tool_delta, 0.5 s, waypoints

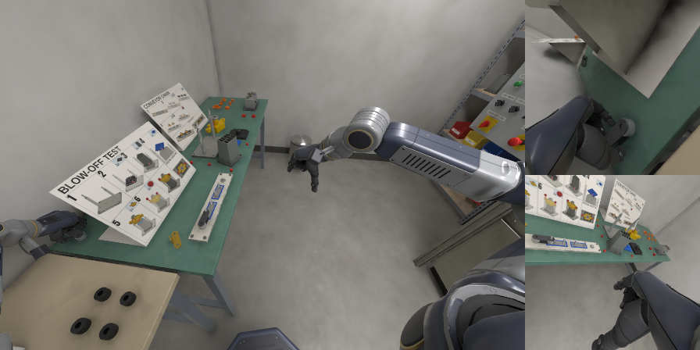R 121 371 393, 0 100 0, -59 0 81, 63, tips 15 -6 125, 15 100 126, 6 44 74, -10 41 66, -22 39 60. L -683 586 328, -32 94 11, -32 0 -95, 23, tips 15 -21 124, 15 -73 125, 6 -43 74, -10 -40 66, -21 -39 59. Base. Camera 607, 0 67 74, 100 0 0

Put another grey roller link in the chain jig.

R499500500500500500499t500500500i500500500m500500500r500500500l501500500 L502500505500500500487t500491500i500510500m500500499r500500500l499500500 B500500500
